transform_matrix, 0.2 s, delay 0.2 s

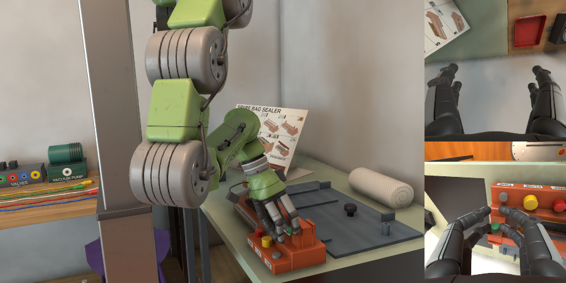R 219 -175 89, 29 -25 -92, -2 97 -26, 12, tips 19 -14 146, 18 14 147, -18 14 147, -18 -14 146. L 184 770 329, 5 25 -97, -99 12 -2, 126, tips 18 74 147, 18 -74 147, -18 -74 147, -18 74 147. Base. Camera -116 -852 472, 25 94 -22, 96 -27 -6
right matrix: -0.957 -0.017 0.290 0.219 -0.091 0.965 -0.245 -0.175 -0.276 -0.261 -0.925 0.089; gripper: 0.012; thumb: 0.019 -0.014 0.146; index: 0.018 0.014 0.147; middle: -0.018 0.014 0.147; ring: -0.018 -0.014 0.146
left matrix: -0.117 -0.992 0.047 0.184 -0.959 0.125 0.253 0.770 -0.256 -0.016 -0.966 0.329; gripper: 0.126; thumb: 0.018 0.074 0.147; index: 0.018 -0.074 0.147; middle: -0.018 -0.074 0.147; ring: -0.018 0.074 0.147
base: 0.000 0.000 0.000

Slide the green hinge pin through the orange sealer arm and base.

right matrix: -0.957 -0.016 0.290 0.219 -0.091 0.965 -0.246 -0.175 -0.276 -0.261 -0.925 0.089; gripper: 0.028; thumb: 0.019 -0.022 0.146; index: 0.018 0.021 0.147; middle: -0.018 0.011 0.142; ring: -0.018 -0.010 0.142
left matrix: -0.117 -0.992 0.046 0.184 -0.959 0.125 0.253 0.770 -0.257 -0.015 -0.966 0.329
